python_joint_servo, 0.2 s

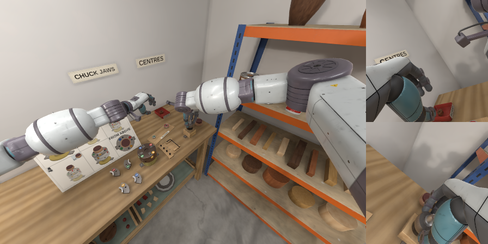R joints 110 21 -115 92 58 -78 114, 778 -28 106, 0 2 -100, 83 -56 -1, 41, tips 20 26 153, 34 87 155, 8 87 154. L joints 68 61 -62 113 19 -36 58, 778 221 221, 54 -18 -82, -78 25 -57, 36, tips 21 -30 153, 34 -87 154, 8 -87 154. Torso joints 536. Base. Head 2 40. Camera 154 2 642, 76 2 -65, 3 -100 0
right.servo_j([1.916, 0.364, -2.005, 1.600, 1.021, -1.364, 1.990])
right.gripper.move(0.041)
right.move_thumb(0.020, 0.026, 0.153)
right.move_index(0.034, 0.087, 0.155)
right.move_middle(0.008, 0.087, 0.154)
left.servo_j([1.189, 1.060, -1.082, 1.975, 0.335, -0.629, 1.017])
left.gripper.move(0.036)
left.move_thumb(0.021, -0.030, 0.153)
left.move_index(0.034, -0.087, 0.154)
left.move_middle(0.008, -0.087, 0.154)
torso.move(0.536)
base.move(0.000, 0.000, 0.000)
head.move(0.027, 0.705)

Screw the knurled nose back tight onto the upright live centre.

right.servo_j([1.866, 0.251, -1.952, 1.419, 1.187, -1.637, 2.301])
right.gripper.move(0.026)
right.move_thumb(0.024, 0.059, 0.144)
right.move_index(0.032, 0.072, 0.151)
right.move_middle(0.008, 0.073, 0.150)
left.servo_j([1.187, 1.059, -1.083, 1.973, 0.333, -0.628, 1.017])
left.move_thumb(0.021, -0.029, 0.154)
left.move_index(0.034, -0.086, 0.154)
